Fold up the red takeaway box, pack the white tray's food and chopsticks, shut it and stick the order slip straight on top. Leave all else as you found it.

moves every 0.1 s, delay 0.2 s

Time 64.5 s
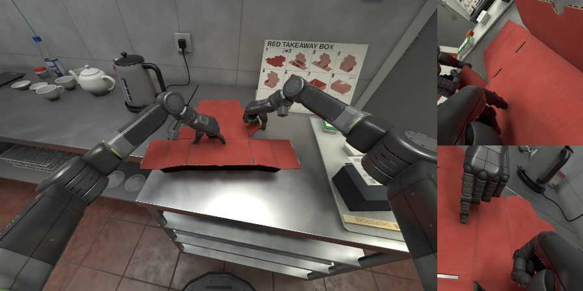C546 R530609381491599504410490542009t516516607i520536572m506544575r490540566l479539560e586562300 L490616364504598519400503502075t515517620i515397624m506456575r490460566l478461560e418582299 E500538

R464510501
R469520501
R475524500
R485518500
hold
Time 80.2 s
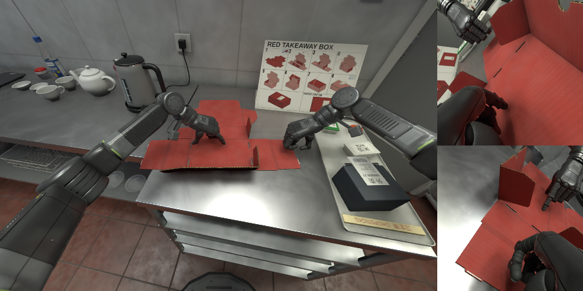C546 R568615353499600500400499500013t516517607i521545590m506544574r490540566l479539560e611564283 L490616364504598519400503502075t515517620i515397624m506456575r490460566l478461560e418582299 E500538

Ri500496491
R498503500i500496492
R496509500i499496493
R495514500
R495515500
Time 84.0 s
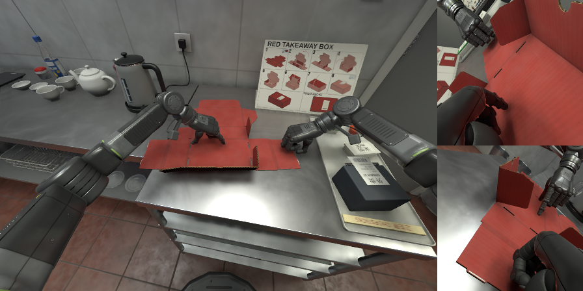C546 R566619353486599500401486500008t516517607i519535573m506544574r490540566l479539560e611569282 L490616364504598519400503502076t515518619i515398625m506456575r490460566l478461560e418582299 E500538

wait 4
R498504500500500493500e500493502
R497508500500500486500
R494508500500500488500
R491506500
R488505499
R488504499
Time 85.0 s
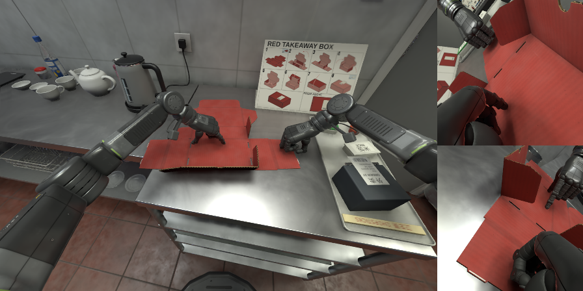C546 R566620353499600501400499500008t516517606i519535573m506544574r490540566l479539560e611566283 L490616365504598519400503502076t515518619i515398625m506456575r490460566l478461560e418582300 E500538

R491504500
hold
R494503499
R494500499
R494496499499500501500
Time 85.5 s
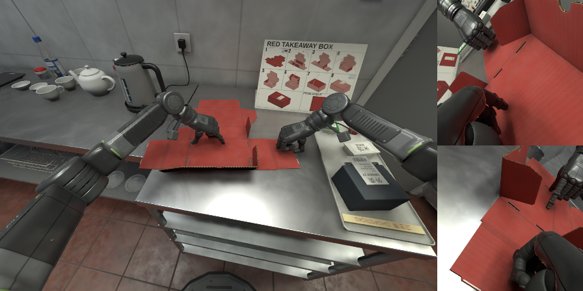C546 R563620353500600501400500501010t516514607i519535573m506544574r490540566l479539560e610566284 L489616365504598519400504502076t515518619i515398625m506456575r490460566l478461560e418582300 E500538

R493492500
R492485500
R489478500
R485476499
R482477499
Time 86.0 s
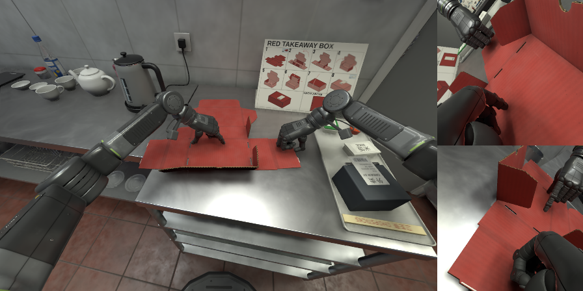C546 R562616353500600500400500501012t516513608i519535573m506544574r490540566l479539560e610565284 L489616364504598519400504502076t515518619i515398625m506456575r490460566l478461560e417582299 E500538

R479480500
R484482501e496490505
R490488500
R498494500
R508503499
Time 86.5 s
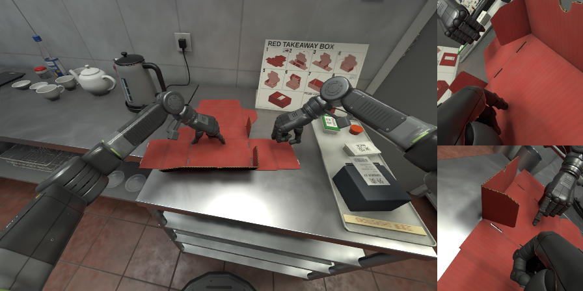C546 R555607353500600500400500501008t516516607i519535573m506544574r490540566l479539560e609561286 L490616364504598519400504502076t515518619i515398625m506456575r490460566l478461560e418582299 E500538

R516507500
R522510500
R523510500
R518514500500500503500
R511519500500500507500
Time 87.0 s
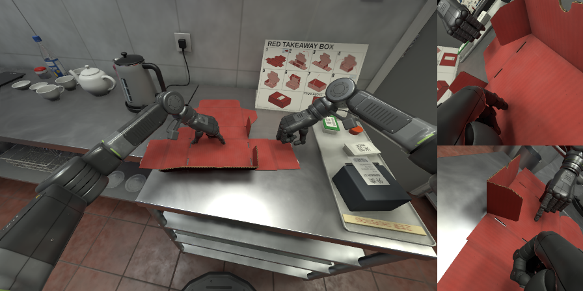C546 R561609353500600500400500501008t516516607i519535573m506544574r490540566l479539560e610561284 L490616364504598519400504502076t515518619i515398625m506456575r490460566l478461560e418582299 E500538

R506523500500500510500
R504522500500500510500
R502514500
R500506500500500502500
hold
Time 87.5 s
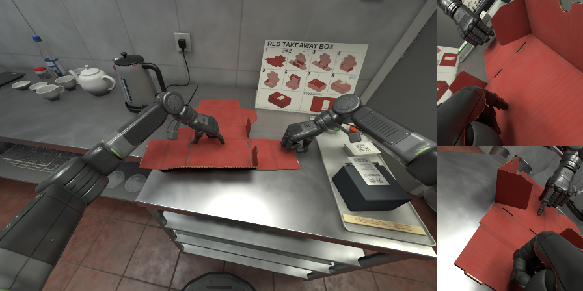C546 R565617352488599500401488501008t516516607i519535573m506544574r490540566l479539560e611568282 L490616364504598519400504502076t515518619i515398625m506456575r490460566l478461560e418582299 E500538

hold
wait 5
R498504500500500493500e500493502
R497508499500500486500
R493508499500500488500
R489506499
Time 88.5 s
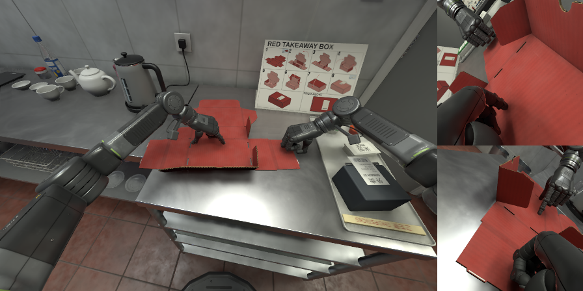C546 R566619353489599500401489501008t516517607i519535573m506544574r490540566l479539560e611568282 L490616364504598519400504502076t515518619i515398625m506456575r490460566l478461560e418582299 E500538

R487505500499500499500
R487505500
R490505500
R492505499
R493503499
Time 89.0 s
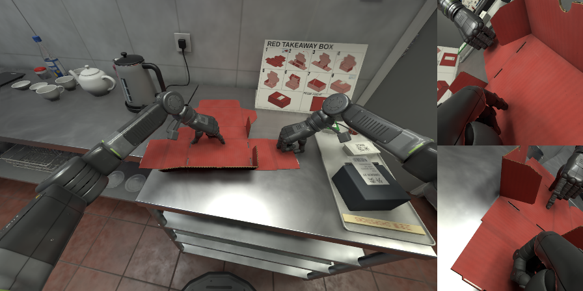C546 R563620353500600500400500502009t516516607i519535573m506544574r490540566l479539560e610566284 L490616365504598519400504502076t515518619i515398625m506456575r490460566l478461560e418582300 E500538

R493500499
R493496499 Lt503497501
R493492499
R491486500
R490481500
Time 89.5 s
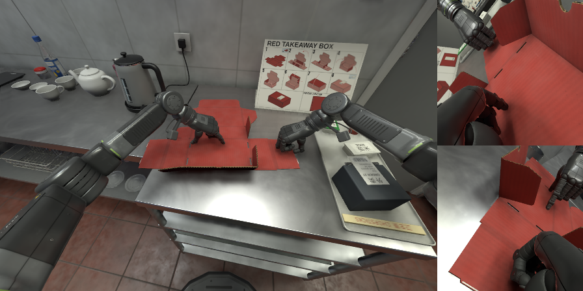C546 R562619353501600500400501502011t516513608i519535573m506544574r490540566l479539560e610566284 L489616364504598519400504502076t515519619i515399625m506456575r490460566l478461560e417582299 E500538

R487480499
R484481499
R482482500
R486484500
R487486500e497491504
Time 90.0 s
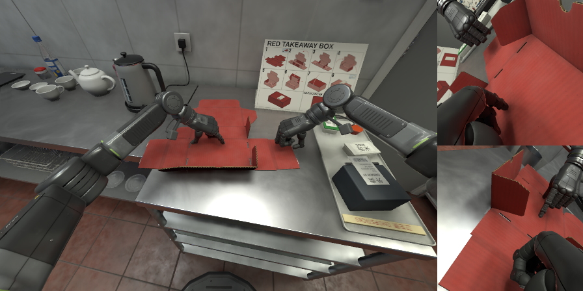C546 R560613352500600500400500501010t516514608i519535573m506544574r490540566l479539560e609563284 L489616364505598519400504503075t515518619i515399625m506456575r490460566l478461560e417583299 E500538

R486488500
R490491500
R497496500
R510501500
R520506500 Li502510502
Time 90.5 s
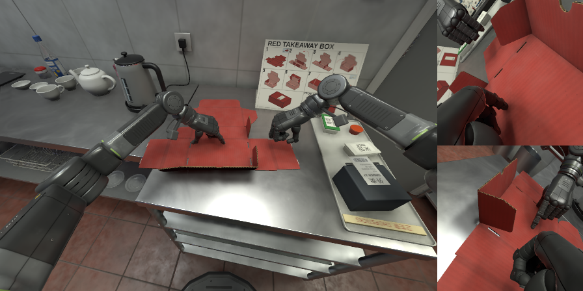C546 R553606352500600500400500501008t516516607i519535573m506544574r490540566l479539560e608560286 L490616364504598519400504502075t515518619i515398625m506456575r490460566l478461560e418582299 E500538

R526509500
R526511500
R520516500500500503500
R512521500500500507500
R507524500500500510500
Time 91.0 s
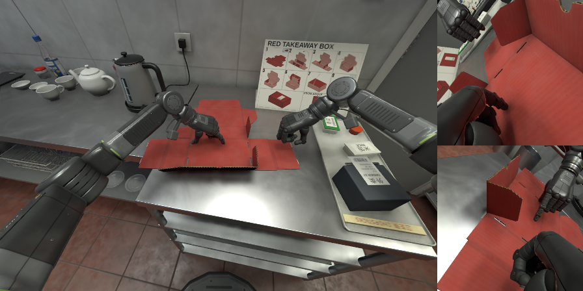C546 R561608352499600500400499501008t516516607i519535573m506544574r490540566l479539560e611561284 L490616364504598519400504503075t515518619i515399625m506456575r490460566l478461560e418582299 E500538

R506524500500500510500
R503516500
hold
R499500500
R499500500500500500500
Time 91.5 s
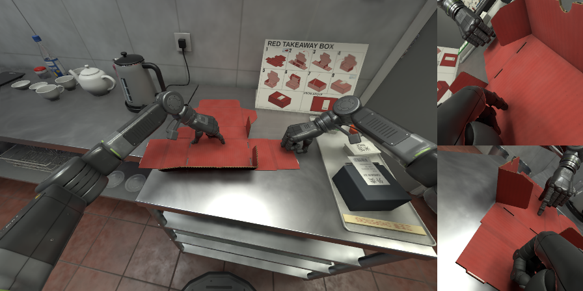C546 R565618352487599500401487501008t516516607i519535573m506544574r490540566l479539560e612569281 L490616364505598519400504503076t515518619i515399625m506456575r490460566l478461560e418582299 E500538

hold
hold
hold
hold
Li503510502
hold
hold
Li503510503
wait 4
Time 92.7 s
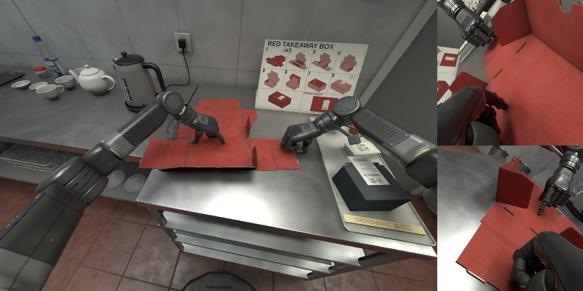C546 R565619352486599500401486501008t516517607i519535573m506544574r490540566l479539560e612569281 L490616364504598519400504503076t515518619i515399625m506456575r490460566l478461560e418582299 E500538

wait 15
R498505500500500492500e499493502
R496509499500500486500e498490504 Li504510502
R496509499500500488500
hold
hold
hold
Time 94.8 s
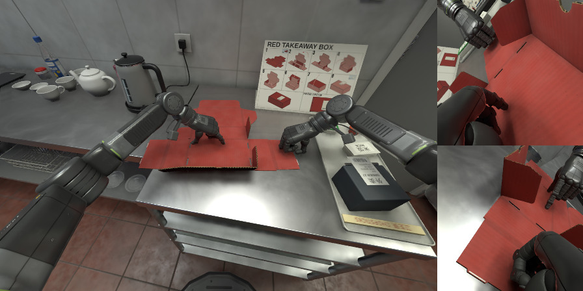C546 R565620353498600501400498501008t516517607i519535573m506544574r490540566l479539560e611566283 L490616365504598519400504502075t515518619i515399625m506456575r490460566l478461560e418583300 E500538

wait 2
R495506500
R491506500
R488506500
R489506499
R491506499
